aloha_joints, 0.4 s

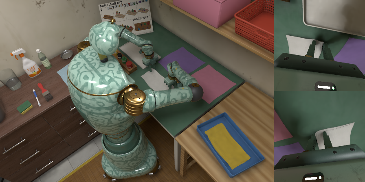R joints 83 23 -102 95 -127 79 -37, 454 -59 15, 0 11 -99, -100 1 0, 25. L joints 85 40 -106 100 -122 73 -50, 460 165 15, 0 -13 -99, 100 -5 0, 25. Torso joints 302. Base. Camera -166 -787 1237, 27 56 -79, 80 -59 -14
[1.490, 0.693, -1.844, 1.749, -2.126, 1.277, -0.869, 0.23, 1.447, 0.408, -1.789, 1.653, -2.221, 1.375, -0.642, 0.22, 0.302, 0.000, 0.000, 0.000]

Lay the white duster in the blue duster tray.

[1.482, 0.704, -1.845, 1.771, -2.143, 1.266, -0.849, 0.09, 1.444, 0.416, -1.794, 1.679, -2.236, 1.374, -0.619, 0.10, 0.301, 0.000, 0.000, 0.000]
